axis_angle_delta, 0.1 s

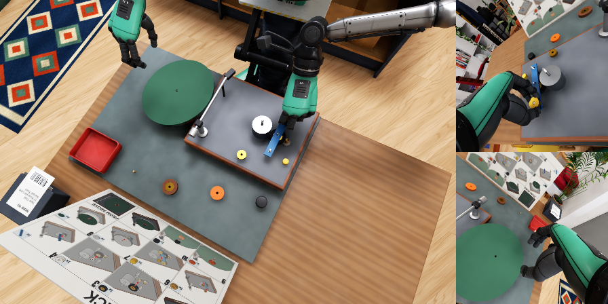R 441 -228 1050, -1 0 -100, 100 -8 -1, 48, tips 15 15 125, 24 79 126, 7 79 125, -10 40 66, -21 39 59. L 422 150 940, 0 0 -100, -98 -21 0, 15, tips 15 -30 124, 25 -59 125, 5 -60 125, -10 -43 56, -22 -42 51. Base. Camera 745 163 1588, -25 -18 -95, -40 92 -6

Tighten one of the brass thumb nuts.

right position: 0.0 -0.1 0.0; gripper: 4.9; thumb: 0.0 0.0 0.0; index: 0.0 0.0 0.0; middle: 0.0 0.1 0.0; ring: 0.0 0.0 -0.1; little: 0.0 0.0 0.0
left position: 0.0 -0.2 0.1; rotation: -0.05 -0.06 -1.00 12.4; gripper: 0.0; thumb: 0.1 -2.4 -0.9; index: -0.5 1.6 -0.7; middle: 0.0 1.3 -0.6; ring: 0.0 0.1 0.0; little: 0.0 0.0 0.0
base: 0.0 0.0 0.0
